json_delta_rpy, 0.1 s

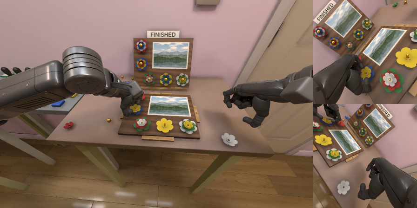R 472 -218 914, 0 0 -100, 93 36 0, 27, tips 16 18 107, 16 76 108, 6 43 75, -10 40 66, -22 39 59. L 528 104 870, -1 0 -100, -93 37 1, 19, tips 17 -23 107, 17 -70 108, 6 -43 73, -9 -40 65, -21 -39 58. Base. Head 3 26. Camera 239 4 1169, 73 5 -68, 5 -100 -2

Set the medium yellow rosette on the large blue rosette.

{"left": {"position": {"x": -0.1, "y": -0.5, "z": 3.5}, "grip": 0.27, "thumb": {"thumb_x": 0.0, "thumb_y": 2.0, "thumb_z": -1.0}, "index": {"index_x": 0.0, "index_y": -3.2, "index_z": 0.0}, "middle": {"middle_x": 0.0, "middle_y": 0.0, "middle_z": 1.5}, "ring": {"ring_x": 0.1, "ring_y": 0.1, "ring_z": 0.9}}}
